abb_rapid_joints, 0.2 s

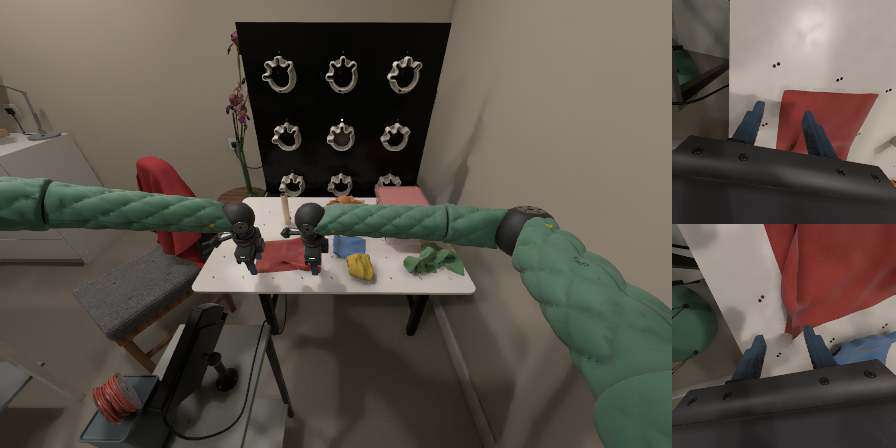R joints 78 21 -93 103 -111 85 -8, 713 93 48, 14 0 -99, 99 3 14, 50. L joints 102 55 -122 116 -102 63 155, 708 290 50, 14 0 -99, 99 3 14, 51. Torso joints 642. Base. Head 2 36. Camera 151 7 636, 80 3 -60, 4 -100 0
T_ROB_R: MoveAbsJ [78.2,20.7,-92.5,103.0,-110.6,84.9,-8.3], vmax, fine, tool0;
T_ROB_R: g_MoveTo 50.2;
T_ROB_L: MoveAbsJ [101.5,54.6,-121.8,115.6,-102.0,63.0,155.2], vmax, fine, tool0;
T_ROB_L: g_MoveTo 50.5;
Set_torso [642.1];
Set_base [0.0,0.0,0.0];
Set_head [2.0,36.1];

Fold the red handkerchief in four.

T_ROB_R: MoveAbsJ [79.7,20.9,-91.4,104.0,-108.9,86.4,-8.1], vmax, fine, tool0;
T_ROB_L: MoveAbsJ [103.6,55.3,-121.1,116.6,-100.0,64.9,154.6], vmax, fine, tool0;
Set_head [1.9,36.0];
